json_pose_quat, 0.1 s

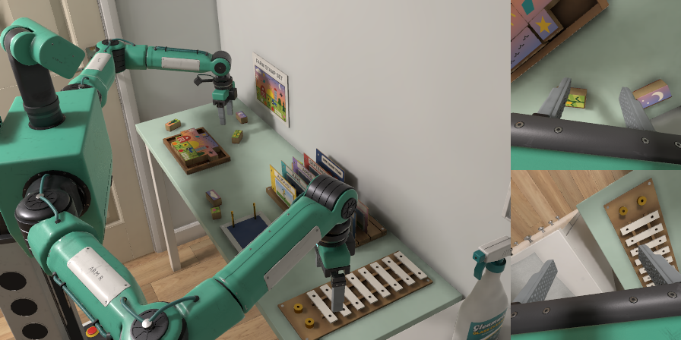R 601 -399 221, 0 0 -100, 0 100 0, 110. L 492 605 71, 0 0 -100, 44 90 0, 65. Base. Camera 393 -1112 1004, 9 82 -57, 99 -15 -6
{"right": {"position": [0.601, -0.399, 0.221], "rotation": [0.001, 0.000, -1.000, 0.000], "gripper": 0.110}, "left": {"position": [0.492, 0.605, 0.071], "rotation": [0.000, 0.228, 0.974, -0.002], "gripper": 0.065}, "base": [0.000, 0.000, 0.000]}

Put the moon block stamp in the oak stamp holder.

{"left": {"position": [0.530, 0.656, 0.071], "rotation": [0.002, 0.016, 1.000, 0.001], "gripper": 0.068}}
